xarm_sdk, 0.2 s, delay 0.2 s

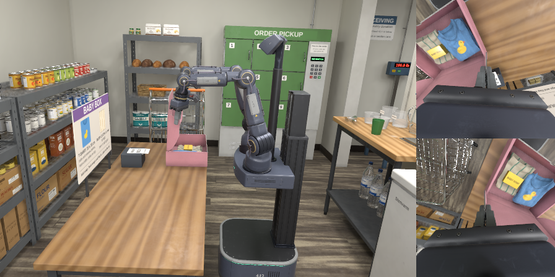R 527 -182 255, 14 7 -99, -55 83 -2, 2. L 502 187 256, 15 -5 -99, 42 91 2, 2. Base. Camera 308 1757 666, 2 -95 -30, -100 -3 4
right.set_servo_cartesian([526.6, -181.6, 255.4, -178.9, 9.2, -146.4])
right.set_gripper_position(17)
left.set_servo_cartesian([502.1, 186.6, 255.6, 178.9, 9.0, 154.9])
left.set_gripper_position(17)
base.move(0.0, 0.0, 0.0)

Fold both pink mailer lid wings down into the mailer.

right.set_servo_cartesian([522.2, -172.5, 255.4, -179.1, 9.3, -157.5])
right.set_gripper_position(0)
left.set_servo_cartesian([498.1, 177.7, 255.7, 179.6, 9.0, 166.1])
left.set_gripper_position(3)
base.move(0.1, -0.2, 0.0)
